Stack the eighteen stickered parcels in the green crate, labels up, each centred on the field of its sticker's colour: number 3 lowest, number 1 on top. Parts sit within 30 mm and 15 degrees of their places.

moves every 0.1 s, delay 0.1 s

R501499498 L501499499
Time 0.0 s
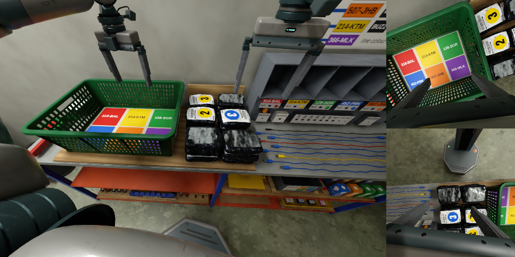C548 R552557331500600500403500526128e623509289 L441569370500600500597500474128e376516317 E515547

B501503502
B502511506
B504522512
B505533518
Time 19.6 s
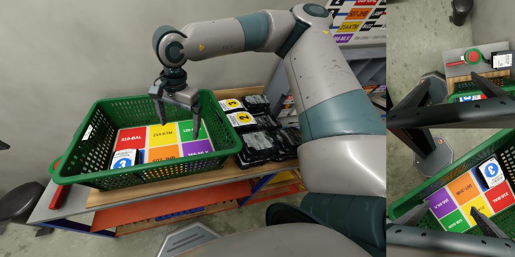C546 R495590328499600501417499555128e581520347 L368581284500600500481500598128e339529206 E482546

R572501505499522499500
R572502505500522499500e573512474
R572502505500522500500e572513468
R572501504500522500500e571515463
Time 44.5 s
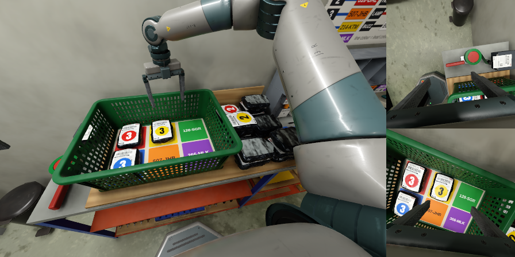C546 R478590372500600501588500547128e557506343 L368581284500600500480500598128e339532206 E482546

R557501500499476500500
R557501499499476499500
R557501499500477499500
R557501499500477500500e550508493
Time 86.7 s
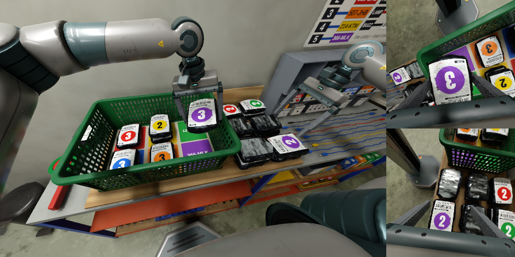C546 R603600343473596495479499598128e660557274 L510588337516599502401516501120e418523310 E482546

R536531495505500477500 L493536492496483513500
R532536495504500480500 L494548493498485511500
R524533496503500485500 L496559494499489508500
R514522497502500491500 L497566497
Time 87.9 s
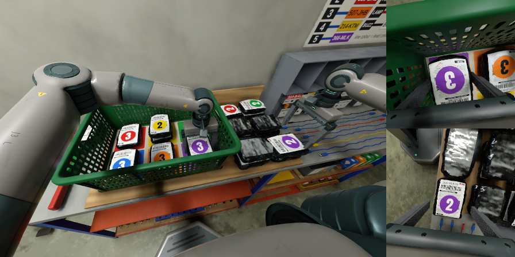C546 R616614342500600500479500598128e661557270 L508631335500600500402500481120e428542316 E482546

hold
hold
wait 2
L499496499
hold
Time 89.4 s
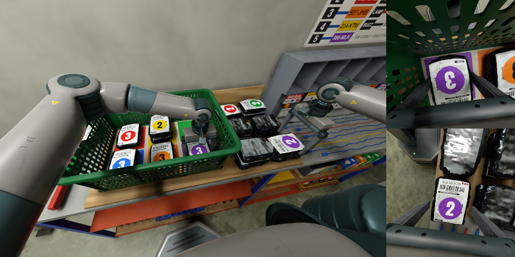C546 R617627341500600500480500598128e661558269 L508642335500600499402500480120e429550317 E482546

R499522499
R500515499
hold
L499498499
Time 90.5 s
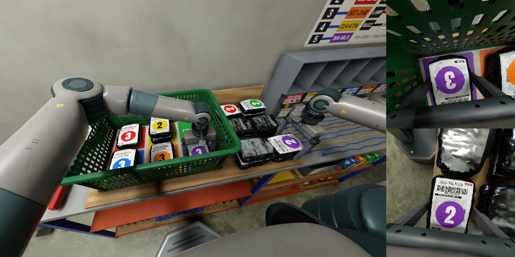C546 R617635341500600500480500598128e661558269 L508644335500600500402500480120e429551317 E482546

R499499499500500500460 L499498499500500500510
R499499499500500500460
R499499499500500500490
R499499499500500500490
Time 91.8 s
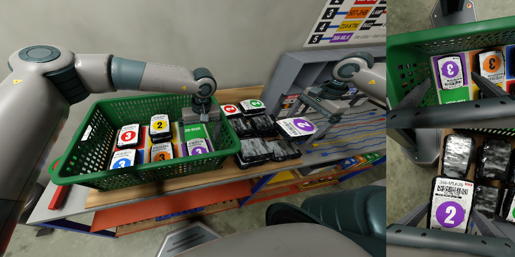C546 R613601341500600500486500599121e660556274 L508609335500600500402500481128e426530314 E482546

R452456496500519500500 L479437491500506500500
R445469495500522500500 L466446486500510500500
R442482495500523501500 L452462481500515500500
R441491495500524500500 L442476478500518500500e446490480
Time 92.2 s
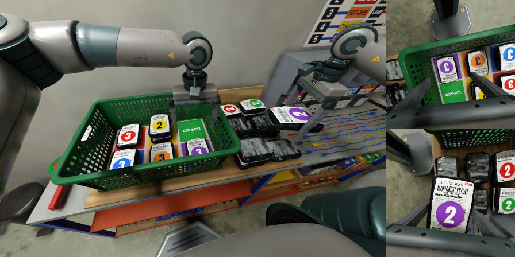C546 R596589340501600500510500600121e655552288 L498590331500600500400500491128e416520309 E482546

R441496495500524501500e479486541 L437487476499520500500
R441497495500524501500e476483542 L435492475499521501500
R441497495500524501500 L434495475499521501500
R441498495500524501500 L434496474500521501500
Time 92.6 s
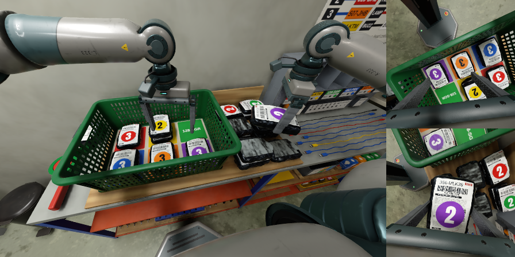C546 R577589339501600500537500593121e648547302 L478587324500600500401500515128e396519300 E482546

R442498496500524501500 L433496475499521500500
R442498495500524500500 L433496475499521500500
R442498495500524500500 L433497475499520500500
R441498495500524500500 L434497474500520501500
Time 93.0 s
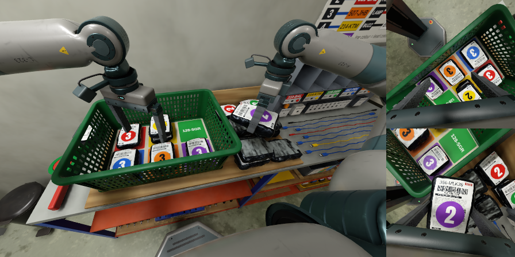C546 R558589338501600500562499579121e636542318 L455585316501600500408501538128e375524288 E482546

R441498495500523501500e455482540 L434496474500520501500e448514452
R442498495500523501500 L435496474500521501500e452513449
R442497495500524501500 L434496474499521501500
R442497495501524501500 L434496475499521501500
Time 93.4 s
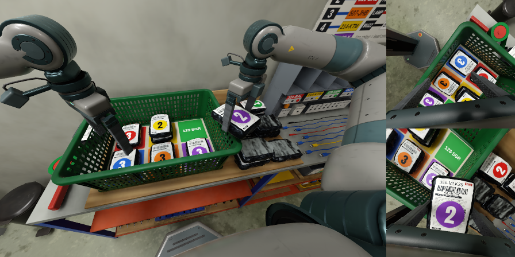C546 R538589337501600500581500559121e621535331 L434584308500600501420500560128e358528271 E482546

R442498495501524500500 L434496475499521501500
R442501495501523500500 L434496475500521501500
R444510495500523500500 L434495475500520500500e469518438
R449522496500521501500 L434495475500520500500e473517437
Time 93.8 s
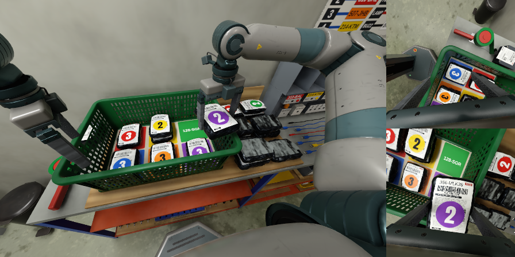C546 R519590336501600500594499534121e602531342 L412583300500600500437500577128e345535250 E482546

R463539497500516501500e464512518 L435495475500520501500e478516439
R478553498500510501500e478524514 L436496475500521501500e482518441
R491563498e490534510 L436496475500521501500e486516444
R499564499e496539508 L436495475499521501500
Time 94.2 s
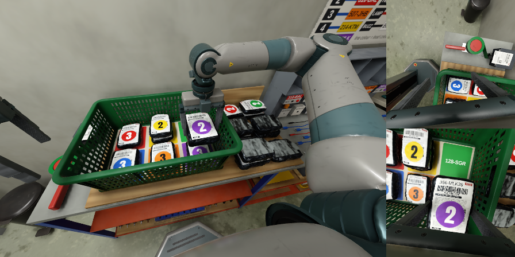C546 R509606336501600499598499519121e592537348 L389582292501600501457500590128e338541229 E482546

R501550499e499531505 L436495475499521501500
R502531499 L439495477500520501500
R502513499 L457497483500514501500
L477498490
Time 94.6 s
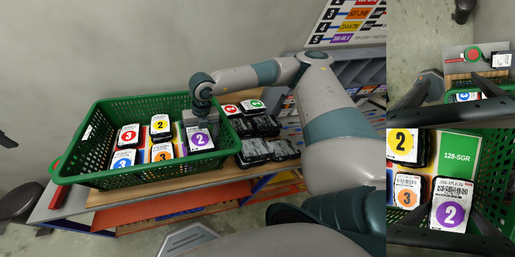C546 R509619336500600499598500519121e592545349 L369581284501600500479500598128e336545212 E482546

hold
hold
R501499500
hold
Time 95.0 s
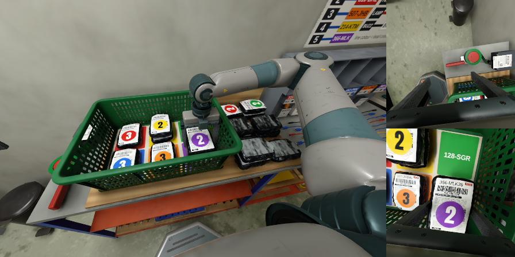C546 R509620336500600499598500519121e592545349 L367581284500600500481500598128e336545211 E482546

hold
R501498499
R502499499 L503499500
L504499500
R502499499
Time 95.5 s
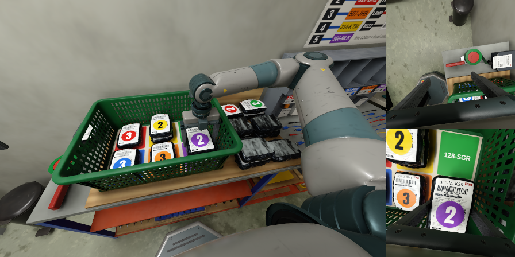C546 R509620336500600499598500519121e592545349 L367581284500600500480500598128e336545212 E482546

L502499499
hold
hold
R502511499
R502524500
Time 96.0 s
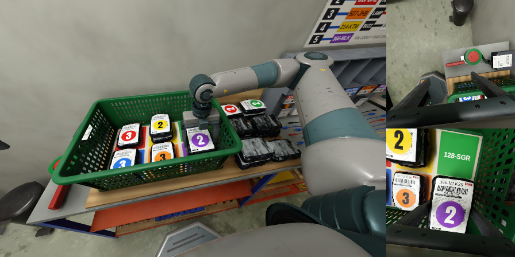C546 R509621336500600499598500519121e592546349 L368581284500600500480500598128e336545212 E482546

R502531500
R502528500
R501521499
R501516499
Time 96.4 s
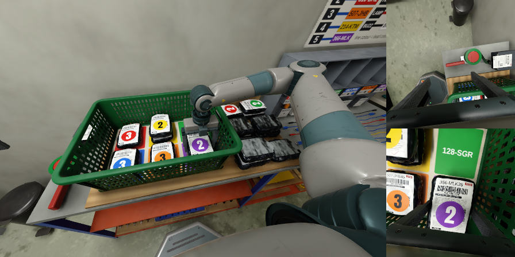C546 R509631336500600499598500519121e592552349 L367581284500600500480500598128e336545212 E482546

R501509499
R501504499
hold
hold
R502503499500500500510
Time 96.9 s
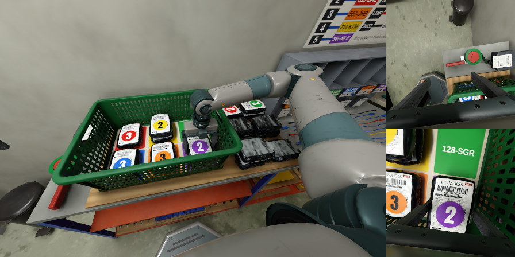C546 R509633336500600500598500519121e592554350 L367581284500600500480500598128e336545212 E482546

hold
hold
hold
R501488499
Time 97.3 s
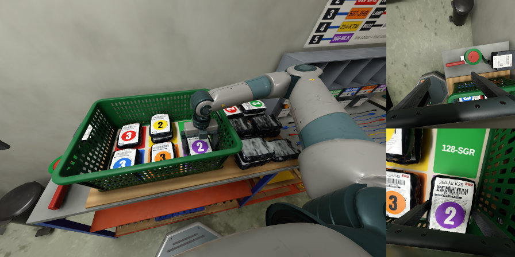C546 R509634336500600499598500519128e592554350 L367581284500600500480500598128e336545212 E482546

R501468499e500478499
R501448500e501465497
R500436500
R501432499
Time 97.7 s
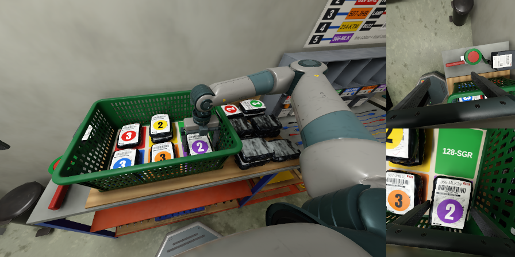C546 R509623336500600500598500519128e593545349 L367581284500600500480500598128e336546212 E482546

R503431500500499500500
R510433503500496500500
R520438508500491500500
R532451513500485500500e528482484
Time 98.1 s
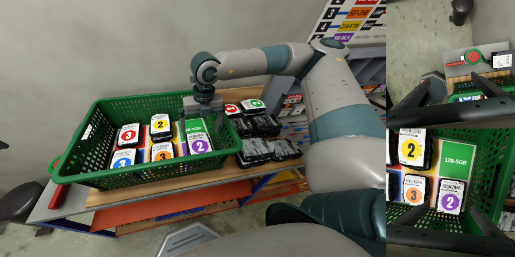C546 R511599337500600500598500522128e597533345 L368580284500600500480500598128e336545212 E482546

R541468518500480500500e536494482
R546484520500478499500e542503481
R549494522500477499500
R549499522500477499500
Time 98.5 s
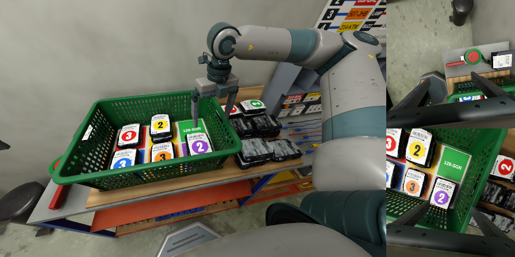C546 R524590343500600500590500543128e610533339 L367581284500600500480500598128e336546212 E482546

R549501522500476500500
R549501521500476500500
R548501521500477500500
R548501521500477499500
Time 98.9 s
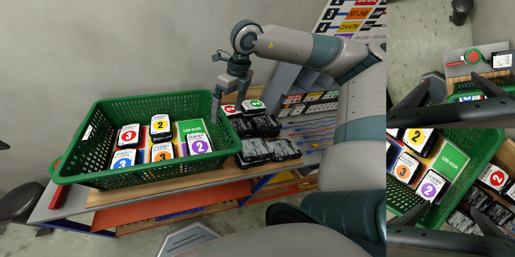C546 R540590350499600500575501566128e623539331 L367581284500600500480500598128e336545212 E482546

R548501522501477499500
R549501522501476499500e527509477
R548501522501476500500
R548501521500476500500
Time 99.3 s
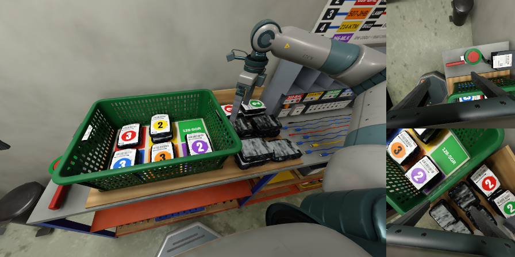C546 R556590358500600500554500584128e633543323 L367581284500600500480500598128e336545212 E482546

R548501521500477500500
R548501521500477499500
R548501522501477499500
R548501522501476499500
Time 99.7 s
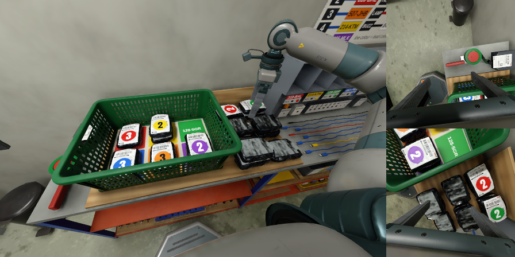C546 R572591365500600499529501596128e639546316 L367581284500600500480500598128e336546212 E482546

R548501521501476500500
R549504521501476500500
R548508521501476500500
R546520521500478499500
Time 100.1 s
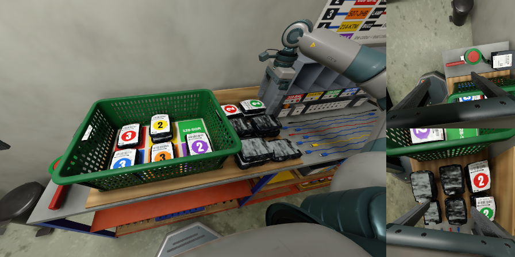C546 R588592373499600500501500600128e643548311 L367581284500600500480500598128e336546212 E482546

R541535519500480499500e507506490
R532549515501484499500e507509491
R522559509501489499500
R512552504
